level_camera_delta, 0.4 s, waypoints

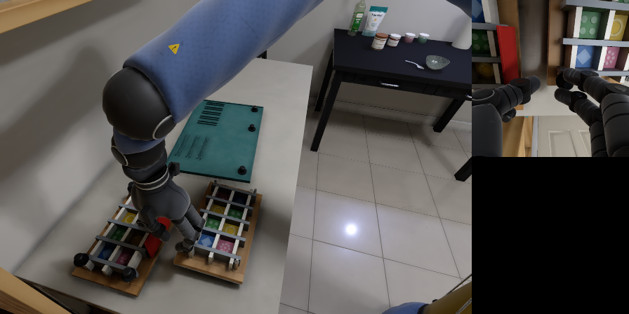R -120 523 276, 8 99 -6, 96 -9 -26, 25, tips 0 -25 177, 15 27 179, -15 17 176. Base. Camera 623, 2 70 71, 100 -3 0

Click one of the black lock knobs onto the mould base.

R549498589502497499504t500500500i500492498m500515504 B500500500
